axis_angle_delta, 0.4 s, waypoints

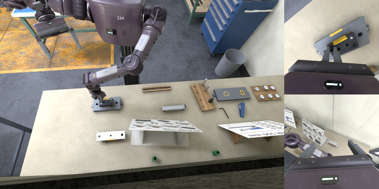R 451 -129 1477, 57 49 -65, 69 -72 6, 110. L 401 -124 930, 0 0 -100, 34 94 0, 12. Base. Camera 836 254 1922, -47 -6 -88, -16 99 2

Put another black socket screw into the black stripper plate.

right position: 0.0 0.0 0.0
left position: 0.0 0.0 -0.7; gripper: 0.0
base: 0.0 0.0 0.0
